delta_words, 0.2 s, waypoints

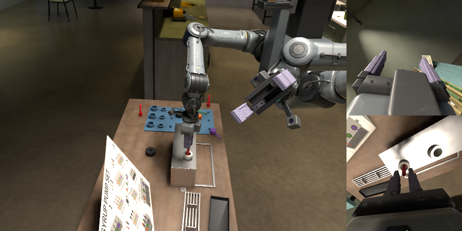R 88 765 1001, 0 100 0, 32 0 95, 24. L 168 258 476, -52 -22 -82, -58 80 16, 94. Base. Camera 1748, 2 53 85, 100 -3 0

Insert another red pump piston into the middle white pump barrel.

R left 5 up 18 away 10 tipaway 0 open 5 L right 0 B500500500
